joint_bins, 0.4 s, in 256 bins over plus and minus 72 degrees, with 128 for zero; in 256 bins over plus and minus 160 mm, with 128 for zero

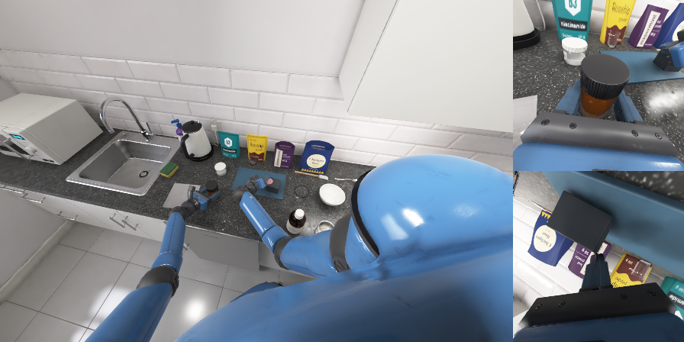R joints -5 11 77 -65 -71 41, 581 -361 75, 38 -83 -41, 54 56 -62, 0. L joints -13 28 42 81 -45 82, 660 -78 48, 46 -82 -34, -87 -49 0, 57. Torso joints 814. Base. Head -29 50. Camera 97 -36 826, 56 -31 -77, -48 -88 0

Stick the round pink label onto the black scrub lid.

133 116 144 135 147 155 0 128 128 129 128 128 128 133 128 128 128 128 128 128
